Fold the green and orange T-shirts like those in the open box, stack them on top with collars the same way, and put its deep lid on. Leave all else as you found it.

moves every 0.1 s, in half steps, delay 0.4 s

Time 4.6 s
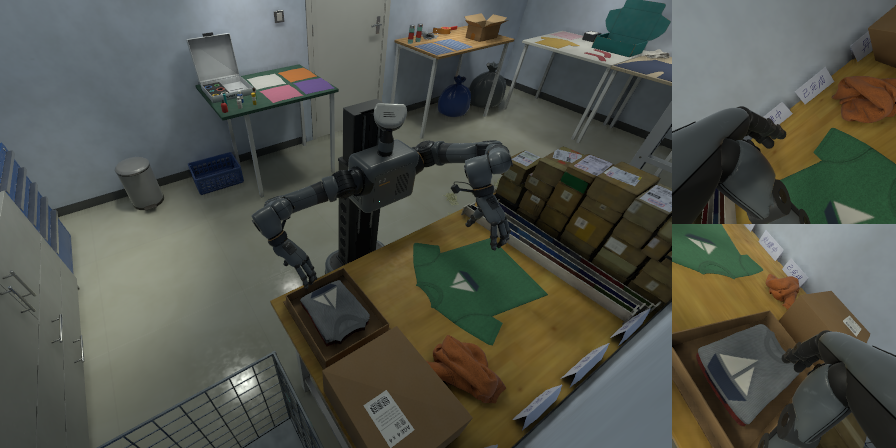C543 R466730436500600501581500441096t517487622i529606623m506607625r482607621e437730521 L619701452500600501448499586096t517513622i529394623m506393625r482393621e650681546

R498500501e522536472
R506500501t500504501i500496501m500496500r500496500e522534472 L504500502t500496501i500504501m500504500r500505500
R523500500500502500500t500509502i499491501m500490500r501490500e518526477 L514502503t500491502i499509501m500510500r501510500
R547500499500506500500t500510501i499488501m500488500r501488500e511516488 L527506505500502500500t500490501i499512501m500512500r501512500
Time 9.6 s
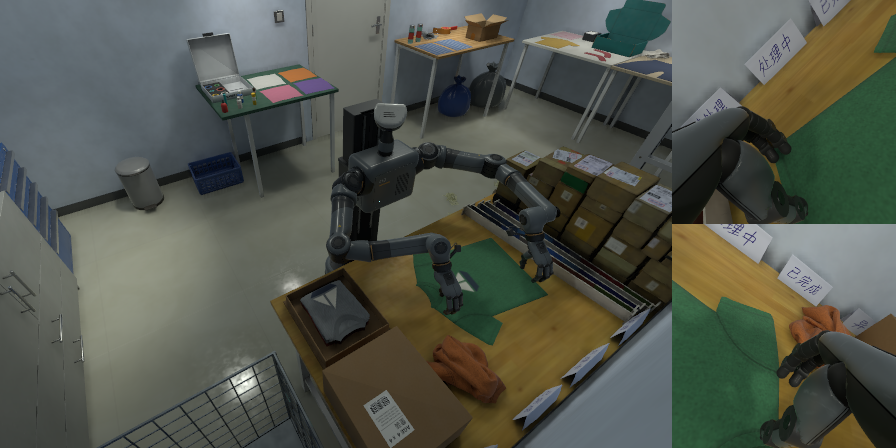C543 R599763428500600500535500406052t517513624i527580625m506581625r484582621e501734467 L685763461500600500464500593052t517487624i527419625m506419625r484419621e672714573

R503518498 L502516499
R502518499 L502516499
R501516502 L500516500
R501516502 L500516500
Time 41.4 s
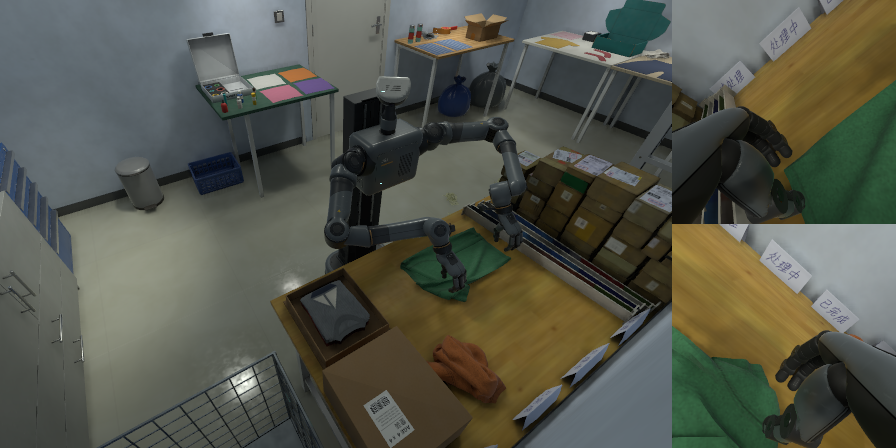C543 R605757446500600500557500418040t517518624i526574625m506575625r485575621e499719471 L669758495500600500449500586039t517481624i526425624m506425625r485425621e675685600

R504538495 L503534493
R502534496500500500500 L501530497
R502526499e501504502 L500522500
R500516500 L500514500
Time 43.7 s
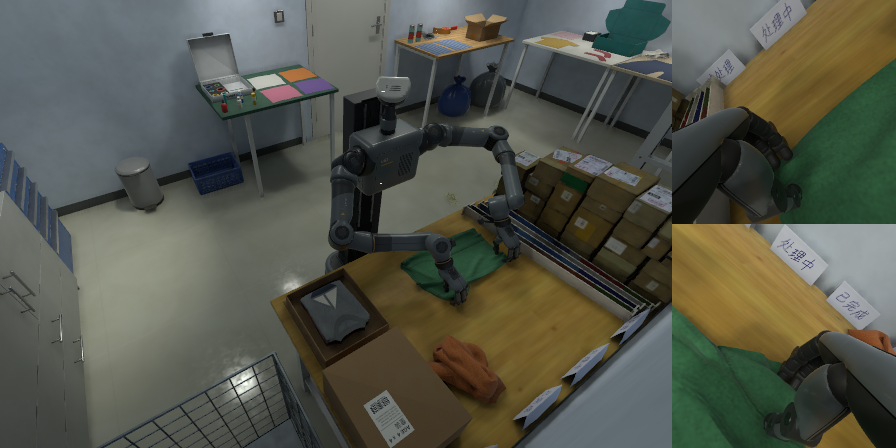C543 R608772443500600500560500420033t517522624i526570625m506571625r485571621e502724473 L671772492501600500449500586023t517470621i526431623m506429624r485430621e675692595

Rt500505500i499495500m500495500r500495500 Lt501491497i499510498m500505500r500505500
Rt500506500i499494500m500494500r500495500 Lm500505499
Rt500506500i499494500m500494500r500495500 Lt501489496i499512497m500506499r500504500
Rt500507500i499494500m500494500r500495500 Lt501488495i499512496m500506499r500504500
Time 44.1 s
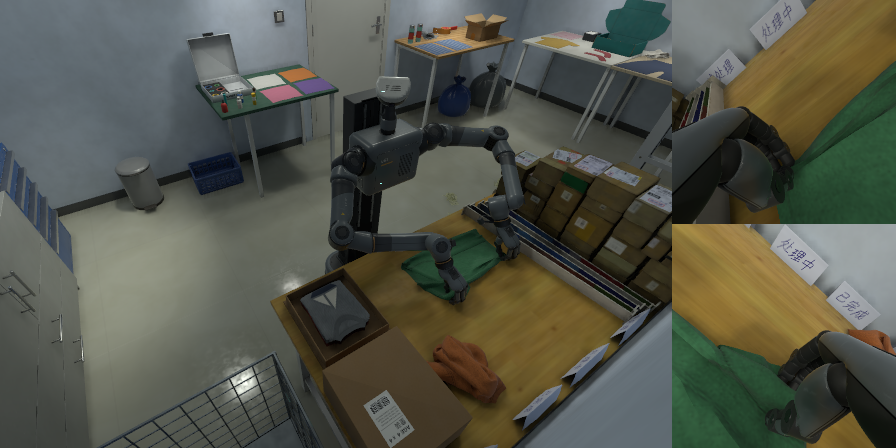C543 R608772443500600500560500420023t517526624i525565625m506565625r486565621e502724473 L671772492501600500448500586000t518454617i525440622m506439622r486436621e675692595

Rt500507500i499494500m500494500r500495500 L500502500t502487494i499513495
Rt500508499i499493499m500494499r500495500 Lt502486494i499513495m500506498r500503500
Rt500508499i499493499m500494500r500495500 Lt502485494i499513495m500507498
Rt500505499r501494500 Li499513495r500502500
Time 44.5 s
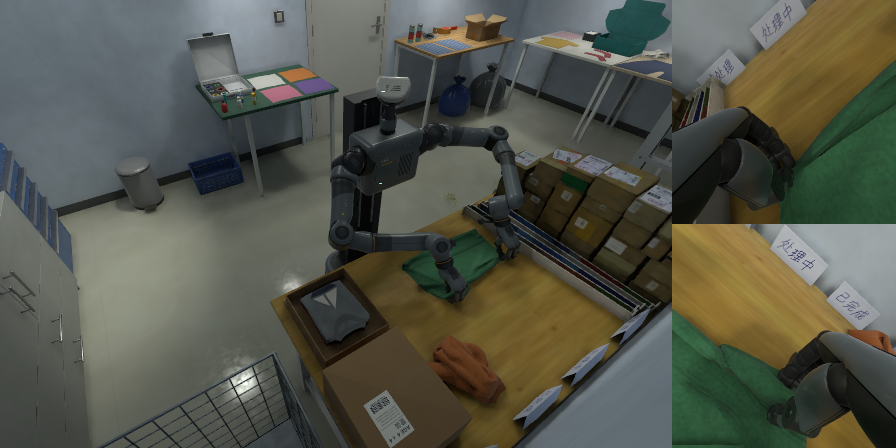C543 R608772443500600500560500420011t517531624i524558625m506558625r486559621e502724473 L671772492501600500449500586000t518454619i525441623m506442623r486441621e675692595

Rt501514496i499492497m500496498r500495500 Lt502485493i499512495r500502500
Rt503526490i499486494m500493495 Lt502485493i499511496m500508497r500502500
Rt504535485i498481492m500490494
Lt502484492i499512495r500501500
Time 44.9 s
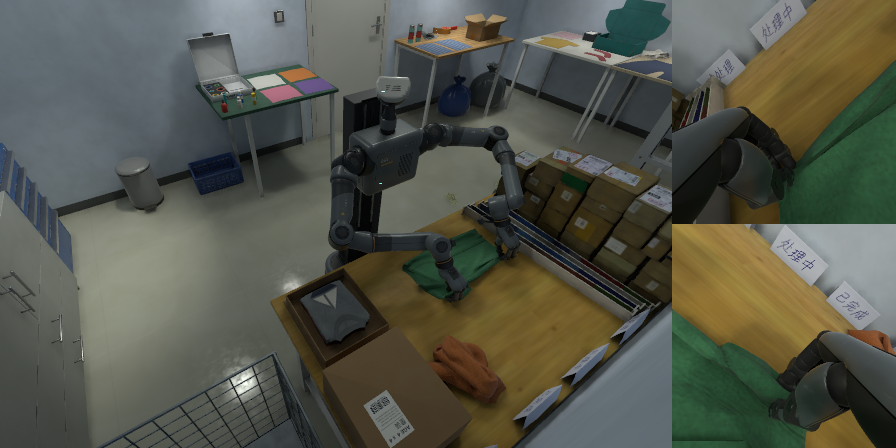C543 R608772443500600500560500420002t516535625i524553626m506553626r487553621e502724473 L671772492501600500448500586000t518454619i524444623m506443624r487445621e675692595

Lm500509496r500501500
hold
Rt505534485
hold
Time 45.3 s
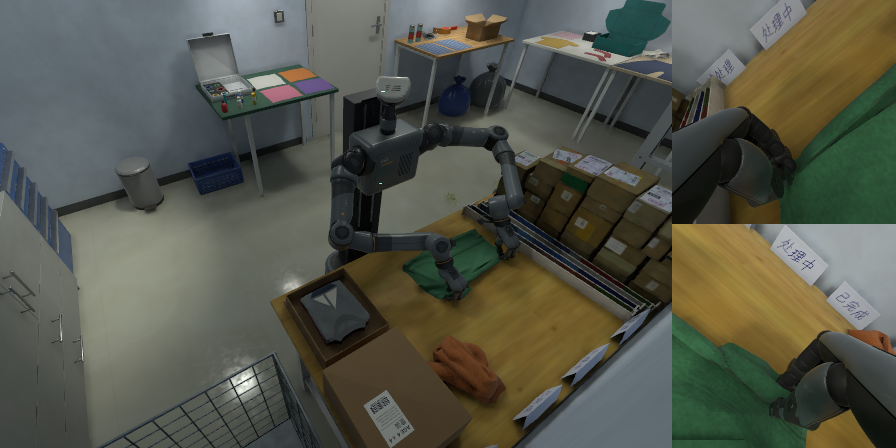C543 R608772443500600500560500420000t516536625i524552625m506553625r487548621e502724473 L671772492501600500449501586000t518454620i524445623m506443624r487447621e675692595

hold
R498496501 L500498500
R498486501 L500492500
R498472501 L502486499i499512495
R498462504 L500480500
R498458504 L500478500
R498458504 L500478500
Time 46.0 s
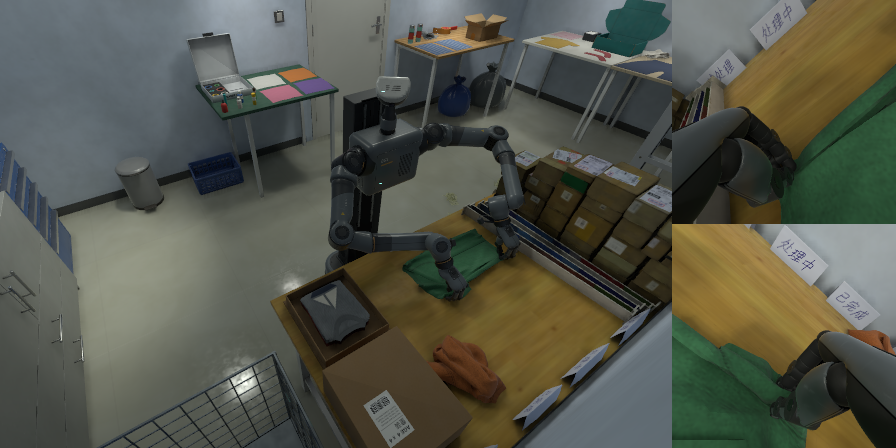C543 R608771443500600500559500420000t515536625i524551625m506553626r487548621e502724473 L671771492501600500449500586000t518454620i524446623m506443624r487448621e675692595

R498464504 L500480500
R497468502 L500484500
R498476501 L500488500
R499484503 L500492500
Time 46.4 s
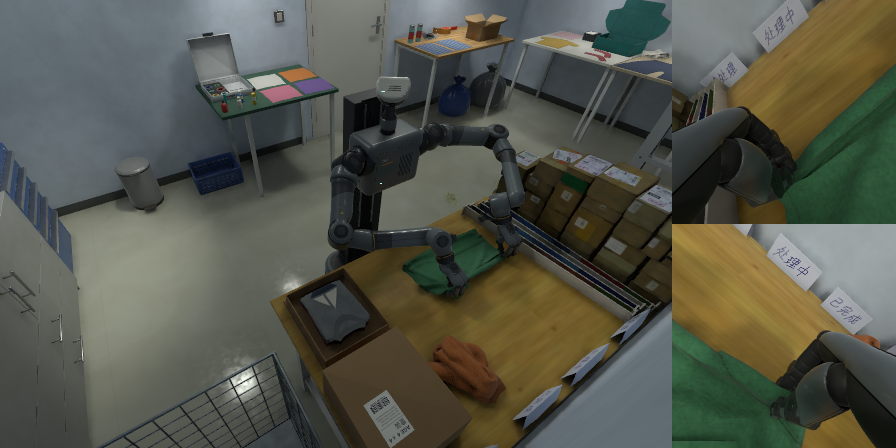C543 R608764443500600500559500420000t515536625i524551625m506553626r487548621e502721472 L672768492501600500448500586000t517454620i524446623m506444624r487448621e675690596

L500496500
R500496500
hold
hold
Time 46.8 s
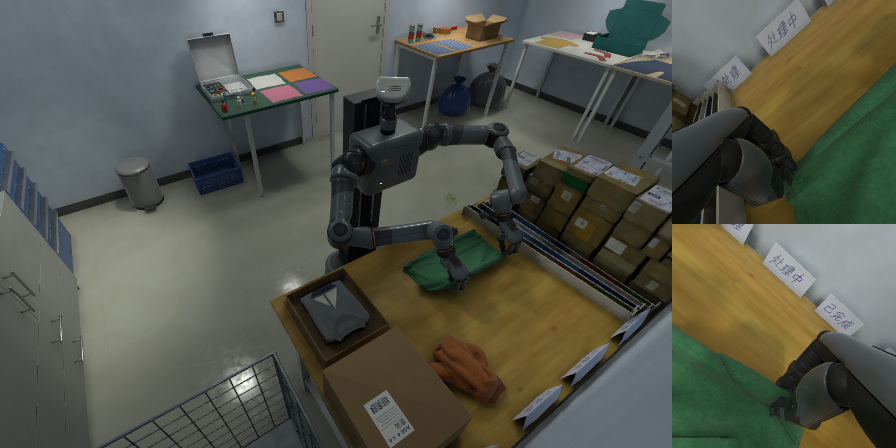C543 R607757444500600500559500420000t515536625i524551625m506553626r487548621e501719471 L672764492501600500449500586000t517454620i524446623m506444624r487448621e675689597

hold
hold
hold
hold
